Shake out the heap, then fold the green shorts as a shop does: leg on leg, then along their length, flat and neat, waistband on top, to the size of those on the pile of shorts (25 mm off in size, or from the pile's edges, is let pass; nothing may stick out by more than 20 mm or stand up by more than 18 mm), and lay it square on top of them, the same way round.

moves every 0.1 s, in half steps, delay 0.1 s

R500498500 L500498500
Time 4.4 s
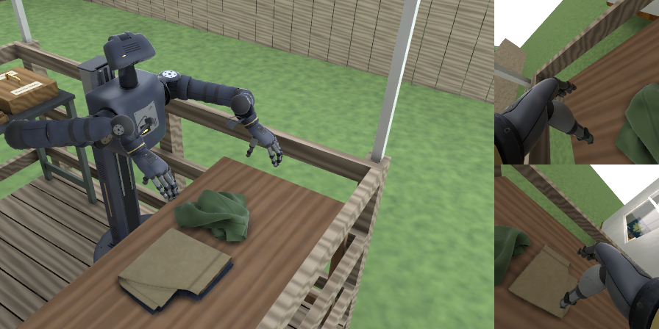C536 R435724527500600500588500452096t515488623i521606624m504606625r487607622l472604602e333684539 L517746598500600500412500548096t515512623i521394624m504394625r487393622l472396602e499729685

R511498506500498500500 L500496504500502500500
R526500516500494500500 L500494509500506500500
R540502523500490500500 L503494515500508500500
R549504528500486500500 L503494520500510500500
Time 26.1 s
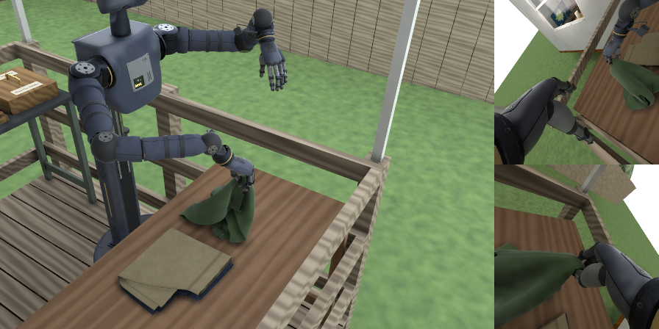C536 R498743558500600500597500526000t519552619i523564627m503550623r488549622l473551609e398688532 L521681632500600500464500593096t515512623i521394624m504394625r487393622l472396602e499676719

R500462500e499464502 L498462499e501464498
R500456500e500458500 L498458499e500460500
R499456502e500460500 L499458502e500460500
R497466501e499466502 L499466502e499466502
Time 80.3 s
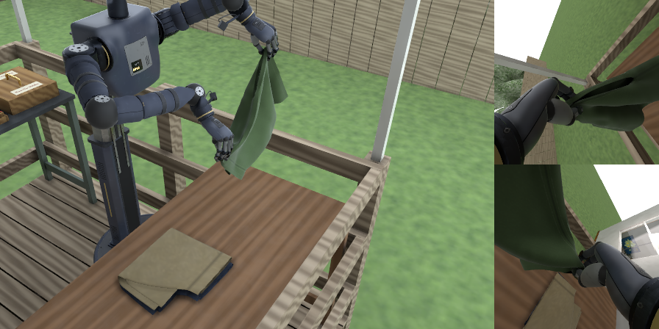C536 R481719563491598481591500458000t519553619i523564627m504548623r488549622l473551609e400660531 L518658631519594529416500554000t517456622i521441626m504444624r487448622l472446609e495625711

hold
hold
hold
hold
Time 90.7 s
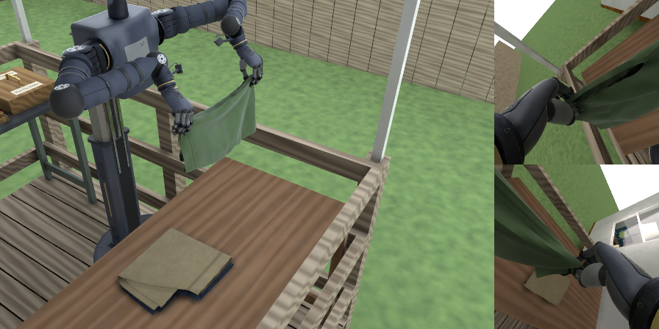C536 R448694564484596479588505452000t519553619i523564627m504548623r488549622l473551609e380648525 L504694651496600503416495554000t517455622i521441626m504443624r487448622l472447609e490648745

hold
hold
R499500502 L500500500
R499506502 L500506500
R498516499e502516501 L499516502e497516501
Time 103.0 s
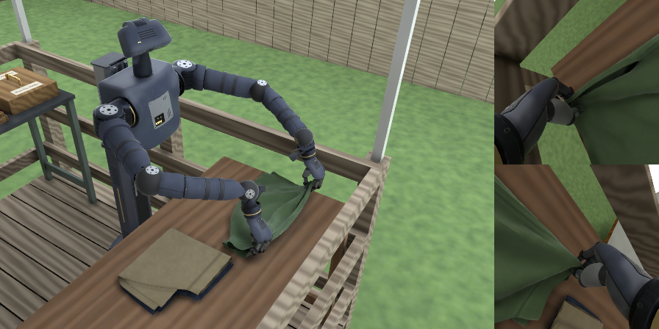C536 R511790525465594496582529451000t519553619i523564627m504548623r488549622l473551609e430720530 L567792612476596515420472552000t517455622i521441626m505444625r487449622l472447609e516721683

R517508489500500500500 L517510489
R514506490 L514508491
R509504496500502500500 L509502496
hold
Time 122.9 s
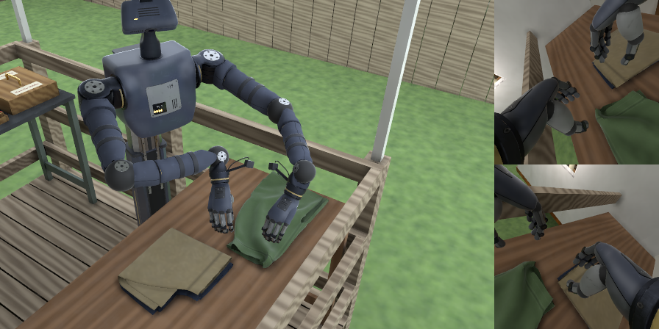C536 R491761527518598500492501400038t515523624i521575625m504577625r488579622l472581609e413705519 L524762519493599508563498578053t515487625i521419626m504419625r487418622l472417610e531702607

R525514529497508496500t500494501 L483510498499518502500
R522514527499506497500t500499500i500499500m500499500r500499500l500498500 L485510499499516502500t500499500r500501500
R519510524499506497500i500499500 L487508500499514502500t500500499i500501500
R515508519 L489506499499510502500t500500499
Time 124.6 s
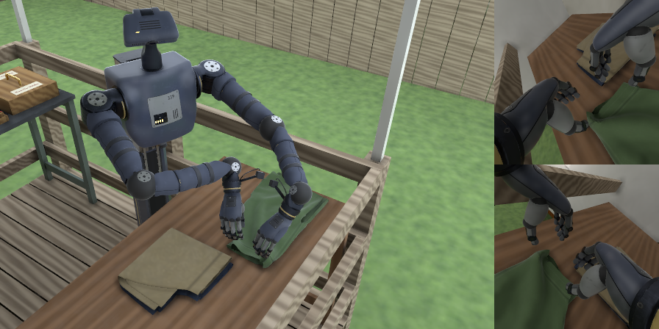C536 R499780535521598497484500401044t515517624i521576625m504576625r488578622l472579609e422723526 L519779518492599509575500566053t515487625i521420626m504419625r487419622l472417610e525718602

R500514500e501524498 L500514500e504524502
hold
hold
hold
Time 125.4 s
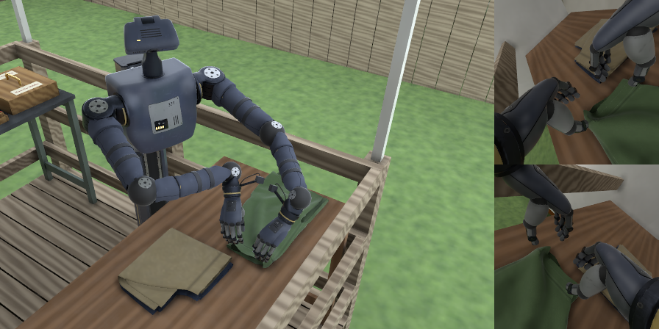C536 R499783535521598497484500401044t515517624i521576625m504576625r488578622l472579609e422726526 L519783518492599509575500566053t515487625i521420626m504419625r487419622l472417610e526721602

R499514502 L498514499
R499518502 L497520501
R500522500 L500524500
R500524500 L500526500
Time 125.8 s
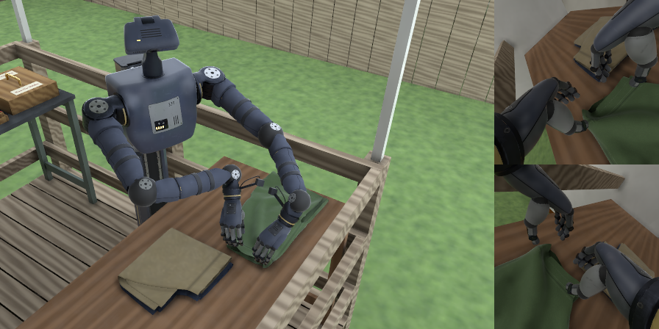C536 R499787536521598497484500401044t515517624i521576625m504576625r488578622l472579609e422729527 L519787518492599509575500566053t515487625i521420626m504419625r487419622l472417610e524723601

R499526502 L500528500
R499528502 L497530501
R500528500 L497530501
R499526502 L500526500
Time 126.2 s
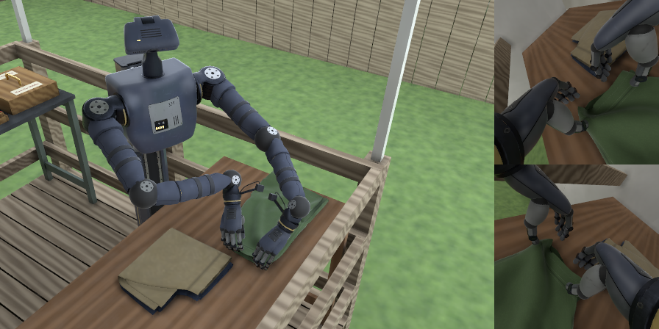C536 R499793536521598497484500401044t515517624i521576625m504576625r488578622l472579609e422732528 L519794518492599509575500566053t515487625i521420626m504419625r487419622l472417610e520726599

R499524502 L500524500
R500518500e503504504 L498520499
R500514500 L500516500
R500510500500498500500 L499510502
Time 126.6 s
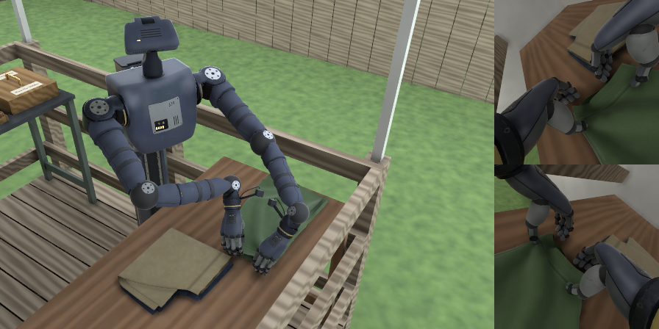C536 R499798536521598497484500401044t515517624i521576625m504576625r488577622l472579609e422733530 L519799518492599509575500566053t515487625i521420626m504419625r487419622l472417610e516728596

R499508502 L499506502502500501500
L500504500
R498500499 L498502499500500500500t500500499
Lt500500499
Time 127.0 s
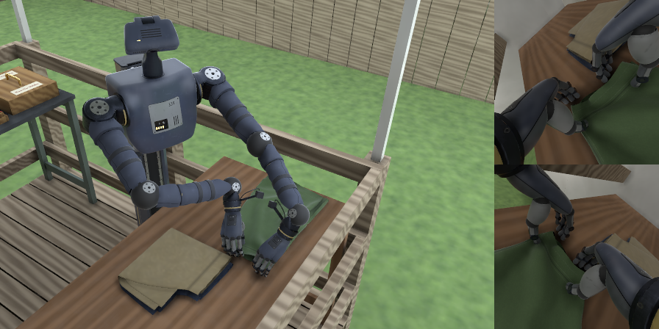C536 R499800536521598497485500401043t515518624i521576625m504576625r488576622l472579609e422734530 L519800518492599510575500566053t515487625i521420626m504419625r487419622l472417610e514727595

hold
Rr499501499
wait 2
Rt500499500r499502500
R500500500 Lt500499501
Rr500503501 L500502500
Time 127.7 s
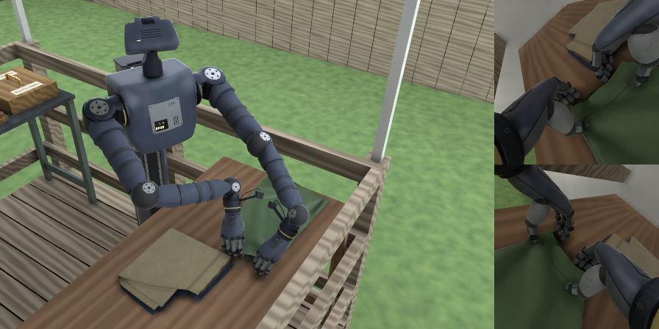C536 R499800536521598497485500401044t515517624i521576625m504576625r487576621l472579609e422734530 L519801518492599510575500566053t515487624i521420626m504419625r487419622l472417610e514727595

R499500502
Rr500502501 L497504501t499500500
R502500501 L499504502
R501500503 Lt499499500
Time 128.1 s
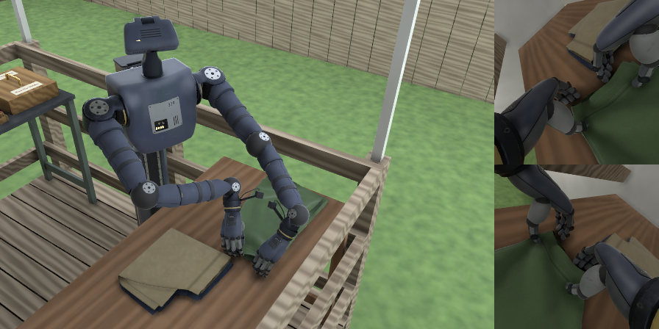C536 R499800537520598497485500401044t515517624i521576625m504576625r488578622l472579609e422734530 L519801518492599509575500566053t515488625i521420626m504419625r487419622l472417610e514727594

R498500504
R496500503r500499500
R495498504
R495498506t499500500 Lt499498500
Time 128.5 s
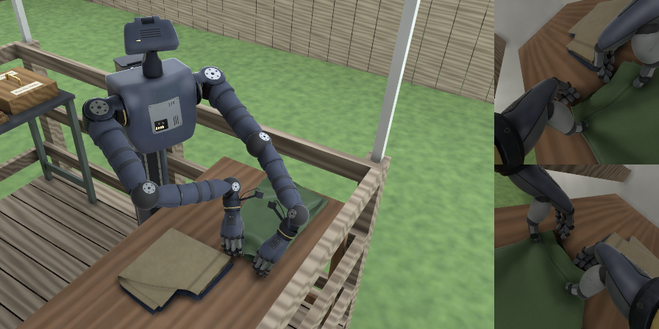C536 R499800537521598497485500401044t516517624i521576625m504576625r487578622l472579609e422735530 L519801518492599510575500566053t515487624i521420626m504419625r487419622l472417610e514727594

R495500506
R493500505
R491498504
R491498504
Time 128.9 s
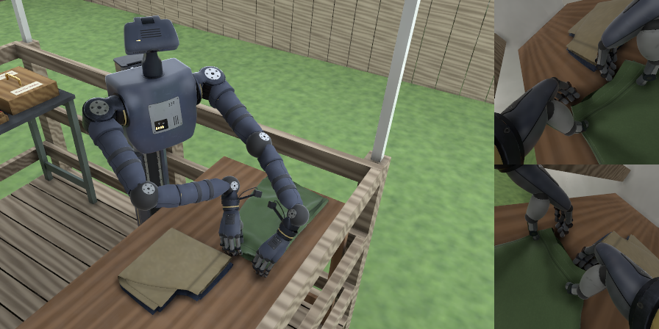C536 R497800539521598497485500401043t516518624i521576625m504576625r487578622l472579609e421735530 L519801518492599510575500566053t515487624i521420626m504419625r487419622l472417610e514727594

R491500504
R491500504
R493498505t498499500
hold
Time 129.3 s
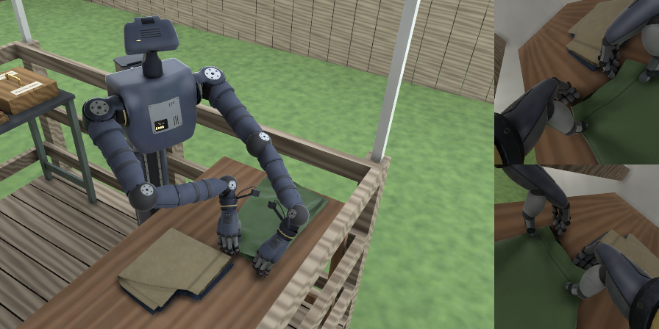C536 R495800540521598497485500401043t515518624i521576625m504576625r487578622l472579609e420736529 L519801518492599510575500566053t515487624i521420626m504419625r487419622l472417610e514727594

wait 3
Lt498498500
hold
hold
R498502499505500498500 L499506502501500498500
R499504497510500498500 L498508499505500496500
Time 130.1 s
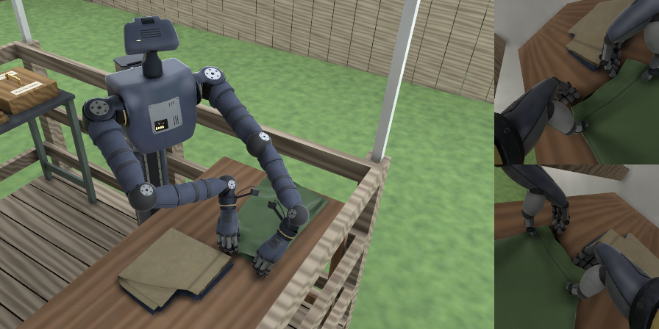C536 R495800540521598497485501401043t515518624i521576625m504576625r487578622l472579609e419736529 L519801518492599510575499566052t515487624i521420626m504419625r487419622l472417610e514727594

R499502497507500499500t499498500
Rt500499500r500497500l500497500 L499506502t499499500r500503500l500503500
R500502500502500501500t501509499i500496500m500498500r500494500l500494500 L503506504t500492499i500504499m500501500r500506500l500506500
R501504503t502521496i500490499m500495499r500494500 L504506505t501482498i499509499m500504500
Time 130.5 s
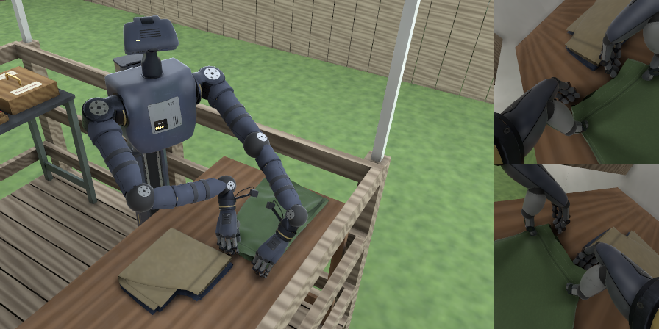C536 R495800540522598501485505401044t515517624i521576625m504576625r488577622l472577609e419736528 L519801518494599512575496566052t515487624i521420626m504420625r487421622l472419610e512727593

R500502504t503534489i500483496m500491497 L503506506t502470493i499515497m500508498
R500502504t504538484i499478494m500487497r500495500l500496500 L503506506t503466490i499517497m500511498r500503500l500503500
R501502503t502523490i499485496r500494500l500495500 L503504504t502475492i500514497m500510498r500506500l500506500
R500502504t500505500i500494499m500494500r500493500l500494500 L503502504t500494499i500506500m500507500r500508500l500508500
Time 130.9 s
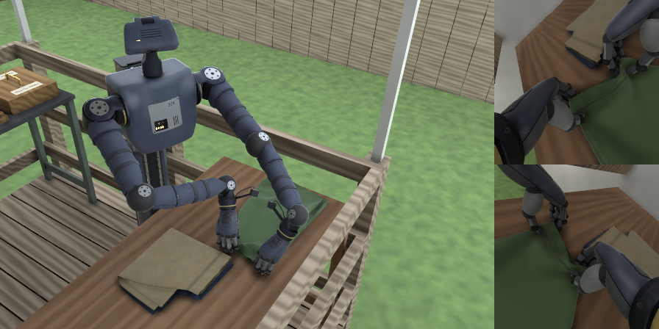C536 R495801541521598502485505401000t517548616i520561623m504566623r488571622l472571609e419736529 L520801519494599512575497566009t517457618i520437623m504429623r487426622l472424610e513727594

R500502504t500497503i500495500r500493500l500494500 L504502505t498508505i500500501m500503501r500509500l500508500
R502500505t499495503i500496499m500499501r500494500l500495500 L505502507t498509505m500502501l500506500
R502500505t499492504i500498500m500500501r500497500l500498500 L505500507t498510504i500497501m500500501r500503500l500502500
R502500505t499488504i500502501m500502501r500501500l500501500 L508500506t499512504i500496502r500499500l500499500
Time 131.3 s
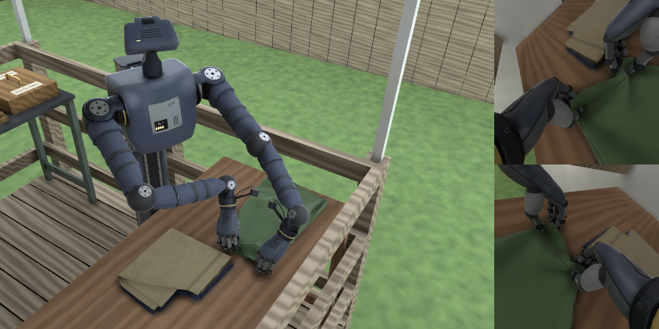C536 R495801542521598502485505401002t517544619i521560623m504563623r488563622l472564609e419736529 L520801519494599511575497566008t517459620i520439623m504434624r487435622l472433610e515728595

R501500507t499486505i500505502m500503502r500503500l500503500 L506502505t499514504i501495502m500499501r500497500l500497500
Rt499491503r500501500l500501500 L504502505t499511503i501498501m500501501r500499500l500499500
R500500504i500502501r500497500l500498500 L505502507t499502501i500501500m500501500r500504500l500504500
R500502504t500506498i500496499m500498499r500495500l500495500 L507504508t499493498i500505498m500502499r500505500
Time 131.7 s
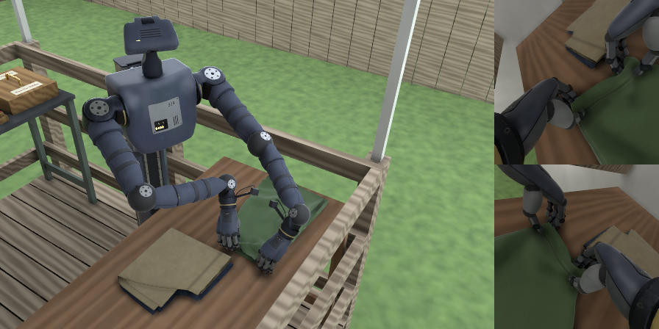C536 R495800543521598502485505401017t516532624i521564625m504565625r488565622l472566609e420736530 L521801520494599511575497566017t517466623i521434625m504433625r487433622l472431610e516728596

R502502505t501517494i500491497m500495498 L508504506t501481494i499511497m500505498
R502502505t503527489i500485495m500492497 L504502505t502473487i499516494m500508497r500502500
R500500504t504533482i499482492m500490496 L503502504t503472484i499517493m500509496l500501500
R498500504i499483493r500499500e504496500 L504500505t503475485i499518493m500508497r500502500l500502500
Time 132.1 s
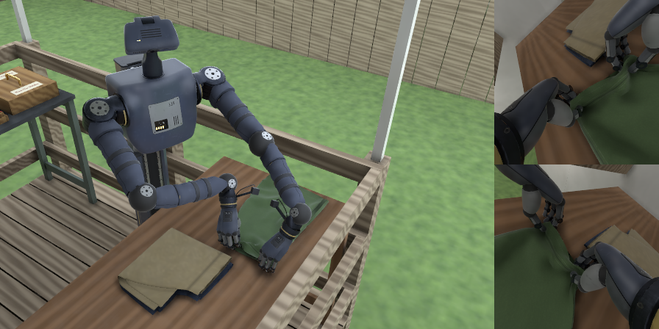C536 R496801543521598502485505401000t517546620i521558624m504561623r488560622l472562609e420737530 L522801521494599512575497566000t517453619i520439624m504439623r487438622l472436610e516728597

R500500504t504526484i499482492m501493498r500498500l500499500 L506500505
R500500504t504526484i500481492r500497500l500498500 L506500505t504476486i500520492m501507498r500503500l500502500
R500500504t504527484i500480492m501494498r500497500l500497500 Lt504475485i501522492m501508498l500503500
R500500504i501479492m500494498r500497500 L505500503r500502500
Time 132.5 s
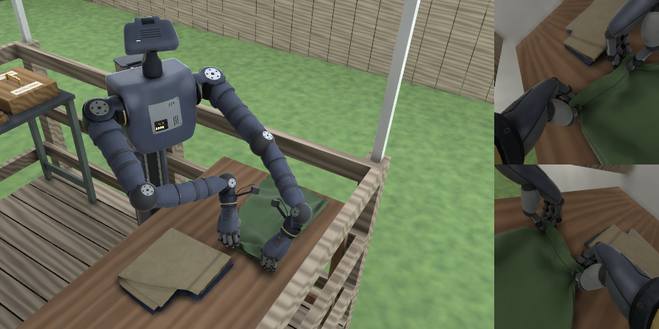C536 R496801544521598502485505401000t516547619i519559624m505557622r488559622l472560609e421736530 L523801522494599511575497566000t516451619i520438624m504440623r487440622l472438610e517728598

Rm500493498 Li498523491m500508497r500502500l500502500
Rt505528483i502478491r500497499l501498500 Lt503476485i496523490m500510496r500503500l500502500
Ri497478490m500492497r500497499
Rm500492497l500498500 L502500501i498524490l500502500
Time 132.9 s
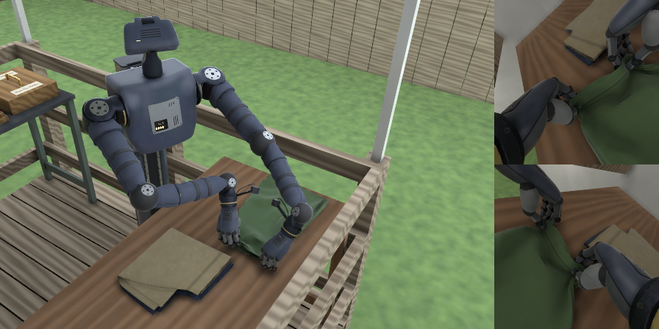C536 R496801545521598502485505401000t515550619i519559625m504557623r488557622l472558609e421736530 L523801522494599511575497566000t517448618i526440625m504440624r487443622l472441610e517728597

Ri502477490 Lt503477485i491520491m500511496r500501500
Rr500498500 Li491519492r500501500
Lt504478486i496522490
Rt506527483 Ll500501500
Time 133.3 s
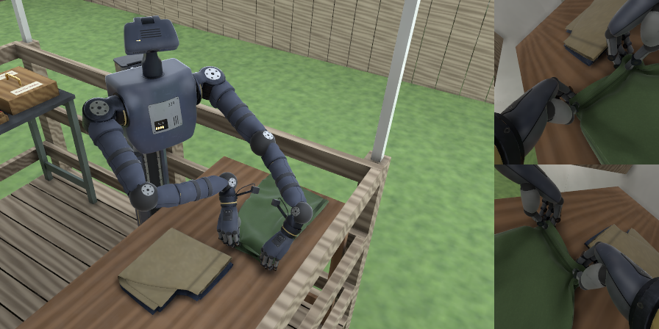C536 R496801545521598502485505401000t514550619i518559625m503557623r487556622l472556609e421736530 L523801522494599512575497566000t514446617i521440625m503440625r487445622l472443610e518728598

Li496523490r500501500
Li490520491l500502500
Ri501476490l500499500 Lt503479486m501510496r500501500
Rr500498500 Li491521491r500501500
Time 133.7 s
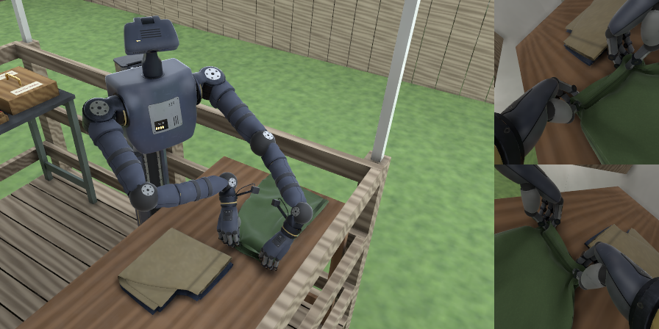C536 R496801545521598502485505401000t514550619i518559625m503557623r487555622l472556609e421736530 L523801522494599512575497566000t517444617i528442625m503442624r487446621l472444610e517728598

Rm501491496
Rt504528482i497476489m501491496
Rt504528482l500499500 Li495524489m502511495
Rm501491496r500498499
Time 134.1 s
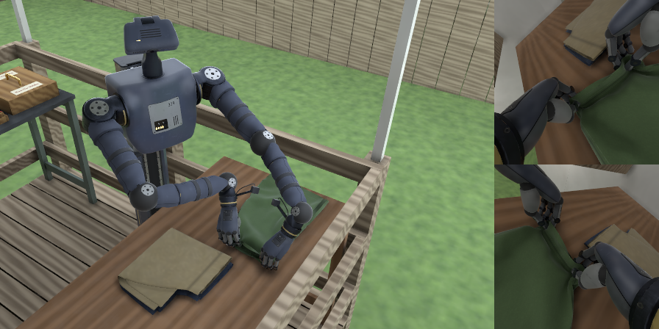C536 R496801545521598502485505401000t517550620i523559625m504556624r487554622l472555609e421736530 L523801522494599512575497566000t515444617i524440626m502442625r487446621l472445610e518728598

hold
R500492500i496475489e499494502 L500492500i494524489r500501500e504490502
R500478500e499480502 L500480500t504479486e504476502
R500464500e500466500 L500464500e502466501
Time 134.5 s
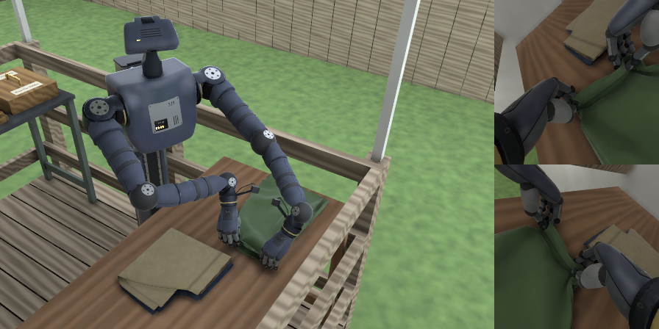C536 R496799545521598502485505401000t517550620i523559626m504555624r487553622l472554609e421734530 L524800522494599512575497566000t516443617i524440626m503442625r487447622l472445610e518726598

R497452501m501491496e500460500 L500450500i496525489e506460505
R497450501l500499500e498460499 L500448500e508460506
R500458500t504529481e500464500 L500456500e501464503
R500462500e499464502 L500460500l500501500e498464499
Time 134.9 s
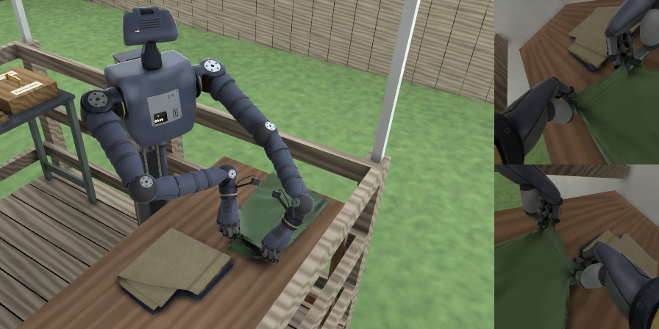C536 R496789545521598502485505401000t517550620i523558626m505555624r487553621l472554609e421726530 L524790522494599512575497566000t515443617i523440626m503442625r487447621l472445610e520717599

R499460502e499462502 L500460500e498462499
R497458501m500490495r500499500e499462502 L500458500e498462499
R497458501e500462500 L500454500e500460500
R498460499e499462502 L498458499e498462499
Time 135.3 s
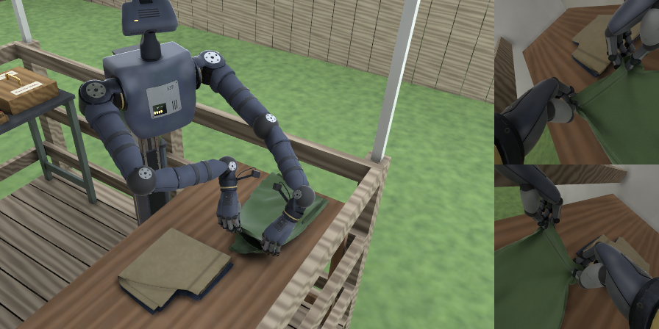C536 R496781545521598502485505401000t517550620i523559626m504555624r487552622l472553609e421717530 L524781522494599512575497566000t515443617i523440626m503442625r487447621l472446610e520709599

R500462500e499462502 L501460498e496462498
R500462500e499464502 L500462500e496462498
R499462502e499464502 L498462499e495462497
R497470501e500466504 L498468499e489466492
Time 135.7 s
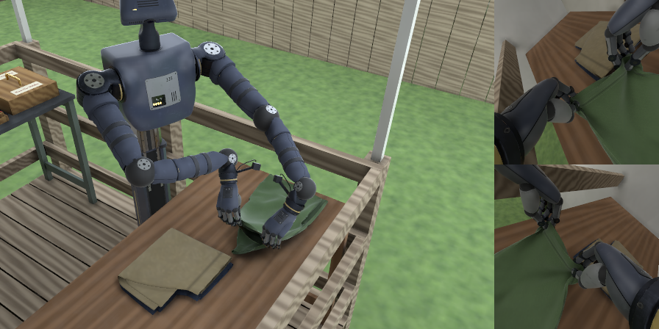C536 R496773545521598502485505401000t517550620i523559626m504555624r487552622l472553609e421709530 L524774522494599512575497566000t515443617i523440626m503442625r487447621l472446610e519700599

R497484501e498480504 L498482499e489480492
hold
hold
hold
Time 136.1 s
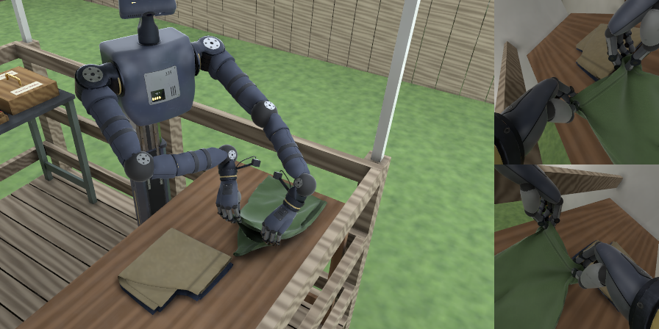C536 R496771545521598502485505401000t517550620i523559626m504555624r487552621l472553609e421706530 L523772522494599512575497566000t515443617i523440626m503442625r487447621l472446610e518698598

hold
hold
hold
R499496502 L501490503
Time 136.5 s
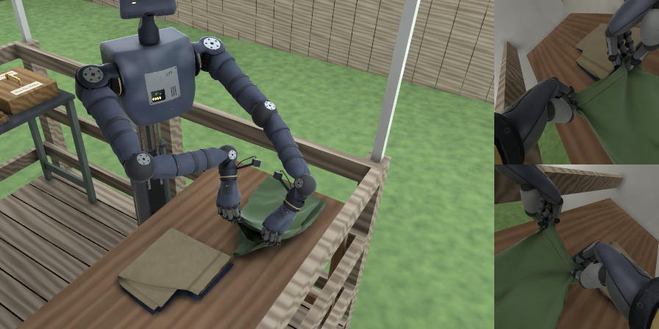C536 R496771545521598502485505401000t517550620i523559626m504555624r487552621l472553609e421706530 L523772522494599512575497566000t515443617i523440626m503442625r487447621l472446610e518698598

R501496503 L503486504
R502492505 L503484506500498500500
R503488508500498500500 L503484508
R503482511 L506482510500498500500
